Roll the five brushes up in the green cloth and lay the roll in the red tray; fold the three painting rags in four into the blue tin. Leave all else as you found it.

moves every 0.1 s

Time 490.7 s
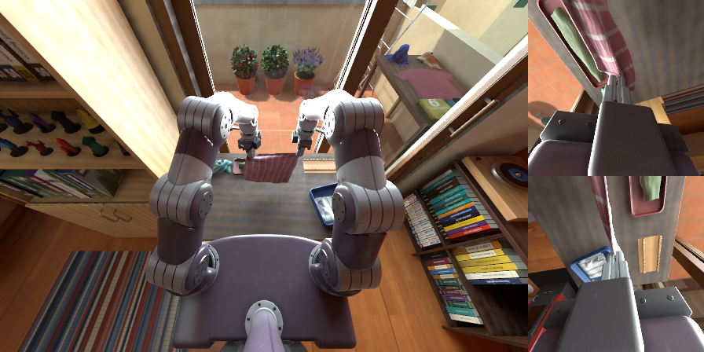C557 R540655381499600500500500600002e545561323 L486660381500600500443500418002e471563326 E500557

hold
hold
hold
hold
hold
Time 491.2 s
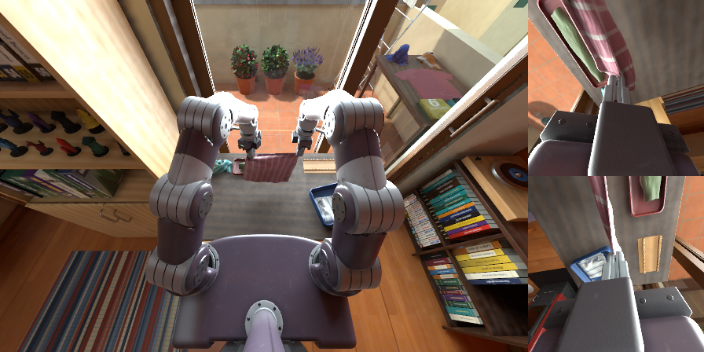C557 R540655381499600500500500600002e545561323 L486660381500600500443500418002e471563326 E500557

hold
hold
hold
R502504501 L500504501
R504509504 L502508503
R505511507 L503511505
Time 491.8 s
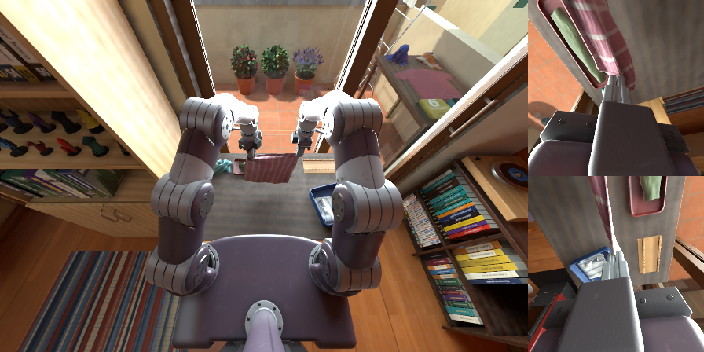C557 R541657383499600500500500600002e545562324 L487662382500600500443500418002e472565327 E500557

R505511507 L504511505
R504511505 L503511504
R503511502 L502510502
R502510498 L501510498
R502510495 L500510494
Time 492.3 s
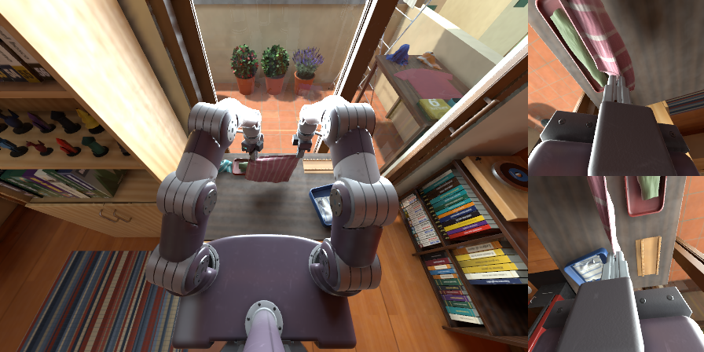C557 R542663385500600500500500600002e546567327 L489668384500600500443500418002e473569330 E500557

R501510492 L500510492
R501510490 L499510490
R501511489 L499511489
R501511488 L499511488
R500512484 L499513484
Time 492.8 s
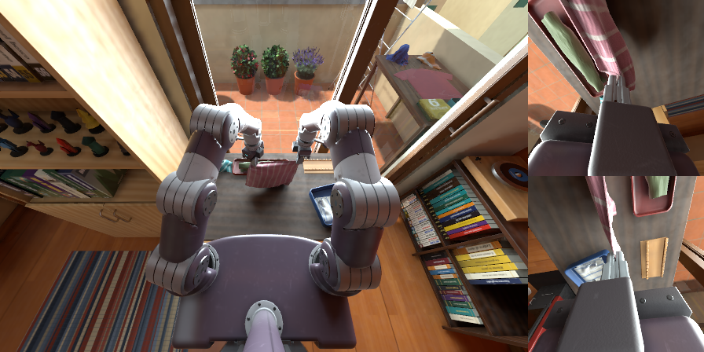C557 R543669380500600500500500600002e546567327 L489674380500600500443500418002e474570329 E500557

R500514481 L499514481
R500515478 L499515478
R501515477 L499515477
R501515476 L499516476
R500515476 L499515477
